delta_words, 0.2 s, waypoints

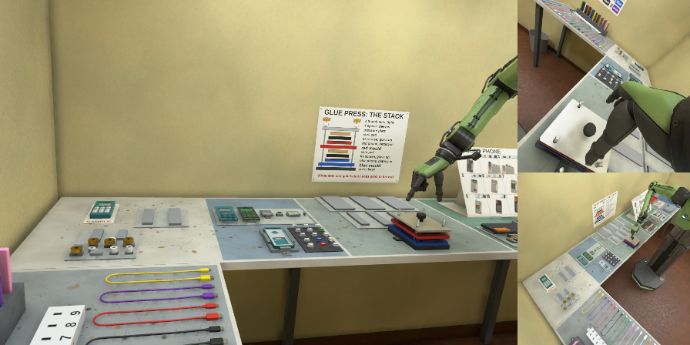R 564 334 1214, -2 100 0, -97 -2 -24, 72, tips 15 -12 123, 15 106 124, 6 44 75, -10 40 66. Base. Camera 478, 2 23 97, 100 -7 0

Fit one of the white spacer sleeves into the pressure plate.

R right 1 tipaway 0t500500500i500500500m500500500r500501499 B512500502
